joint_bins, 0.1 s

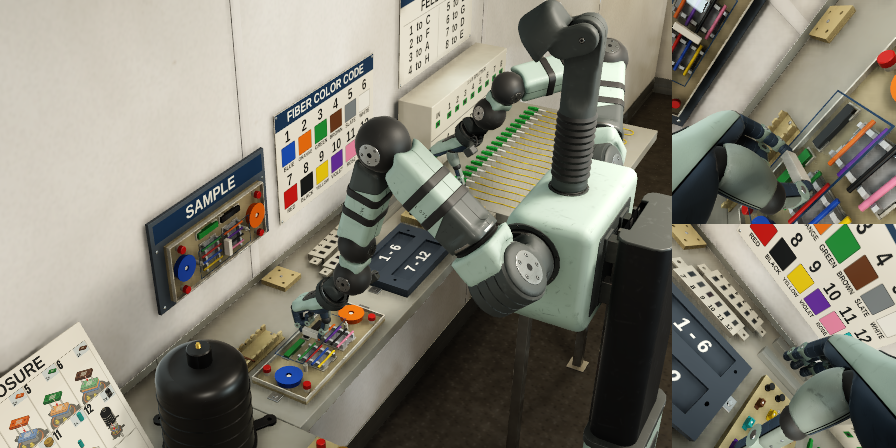R joints 160 63 30 135 58 10 -29, 428 -291 178, 0 1 -100, 100 0 0, 81, tips 13 -10 103, 18 89 104, 3 90 105, -11 90 102. L joints 135 1 3 128 4 31 2, 472 194 54, 3 0 -100, -100 -1 -3, 18, tips 12 -19 104, 13 -62 106, 5 -38 53, -8 -36 47. Torso joints 793. Base. Camera -364 1410 1194, 46 -72 -52, -85 -52 -2

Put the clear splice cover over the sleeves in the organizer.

128 128 128 128 128 128 128 255 128 128 128 128 128 128 128 128 128 128 128 128 127 126 129 131 130 132 131 11 128 128 128 128 128 128 128 128 128 128 128 128 128 128 128 128
